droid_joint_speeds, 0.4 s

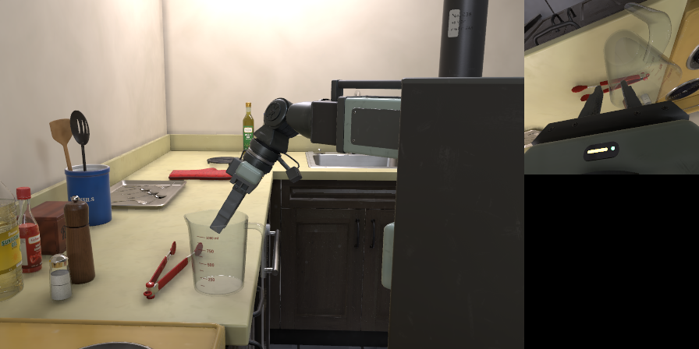R joints -92 46 24 -69 138, -68 653 117, -39 34 -85, -75 -65 9, 40. Torso joints 746. Camera -654 -128 410, 66 73 -19, 74 -67 0

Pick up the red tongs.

[0.14, -0.055, 0.55, 0.20, -0.54, 0.63, -0.002]
